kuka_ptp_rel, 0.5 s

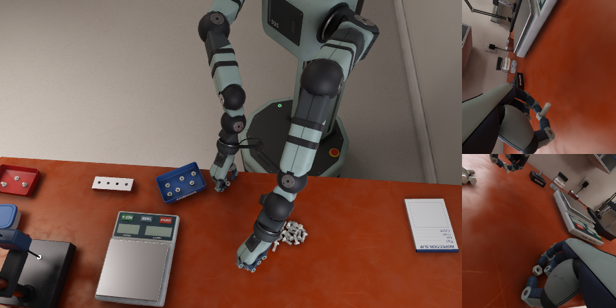R joints 93 -23 72 51 51 15 -23, 539 217 -3, -4 20 -98, 98 20 0, 12, tips 14 22 90, 14 57 91, 5 36 63, -8 34 56. L joints 119 19 -17 71 -11 -5 -35, 642 455 29, 6 35 -93, -98 18 0, 2, tips 16 -28 90, 16 -48 91, 5 -38 53, -9 -36 47. Torso joints 621. Camera 801 651 1006, -28 -43 -86, -78 63 -6

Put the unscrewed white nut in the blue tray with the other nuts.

R: PTP_REL {A1 -0.58, A2 -0.47, A3 -0.51, A4 -1.11, A5 -0.52, A6 -0.30, A7 -0.45}
R: GRIP(11.3)
R: SET_thumb({thumb_x 0.9, thumb_y 1.8, thumb_z 0.2})
R: SET_index({index_x 0.7, index_y -1.0, index_z 0.4})
L: PTP_REL {A1 -0.13, A2 0.02, A3 0.04, A4 -0.24, A5 -0.01, A6 -0.18, A7 0.05}
L: GRIP(0.0)
